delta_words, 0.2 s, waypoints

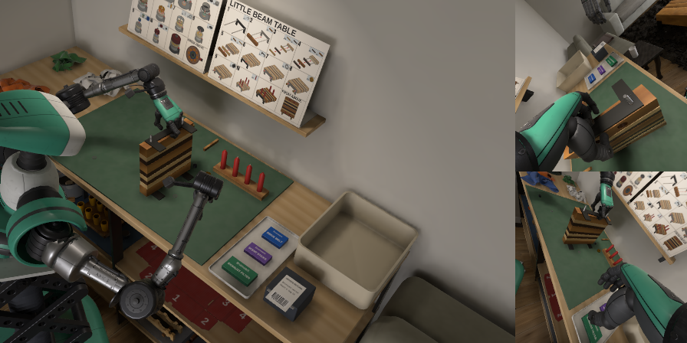R -14 1122 1054, -1 100 -1, 1 1 100, 52, tips 15 13 124, 21 80 126, 4 80 126, -13 81 121, -27 83 109. L -161 1174 1439, 0 100 3, -77 -2 63, 24, tips 17 -21 106, 16 -75 107, 6 -44 72, -10 -41 63, -21 -39 57. Base. Camera 2232, 9 67 74, 99 -14 0

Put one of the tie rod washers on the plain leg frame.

R right 0 open 1t500499500i500501500r500500500l500500500 L right 0 close 2t500500500i500502500m500500502r500500502l500500503 B500500500
